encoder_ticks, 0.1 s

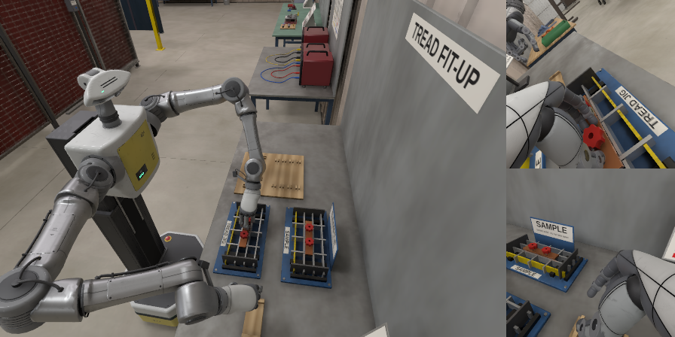R joints 53 91 -61 108 107 -32 25, 628 -400 152, -5 50 -87, 99 11 0, 21, tips 14 25 134, 17 77 136, 7 47 80, -11 43 71. L joints 103 31 -127 93 -2 18 92, 564 -74 60, 0 1 -100, 5 100 1, 38, tips 14 -24 134, 25 -78 135, 7 -78 135, -11 -43 70. Torso joints 744. Base. Camera 730 -753 959, -14 74 -66, 99 17 -3
2649,3082,1351,3273,3263,1684,2336,21,14,25,134,17,77,136,7,47,80,-11,43,71,3223,2400,604,3102,2029,2252,3091,38,14,-24,134,25,-78,135,7,-78,135,-11,-43,70,744,0,0,2048

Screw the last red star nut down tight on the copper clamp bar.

2649,3082,1351,3272,3262,1683,2336,21,14,25,134,17,77,136,6,47,79,-11,43,70,3267,2405,570,3246,2119,1949,3279,37,14,-24,134,25,-77,135,7,-77,135,-11,-43,70,744,0,0,2048
